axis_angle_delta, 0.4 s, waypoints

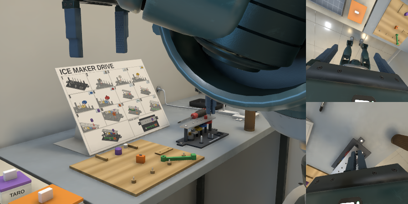R 400 -625 935, 1 -1 -100, -74 -68 0, 8. L 346 65 1199, 0 0 -100, 0 -100 0, 110. Base. Camera -16 507 1226, 50 -84 -21, -86 -51 -1

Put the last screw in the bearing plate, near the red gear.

right position: 0.0 0.0 -0.5; rotation: 0.00 0.00 1.00 16.2; gripper: 0.0
base: 0.0 0.0 0.0
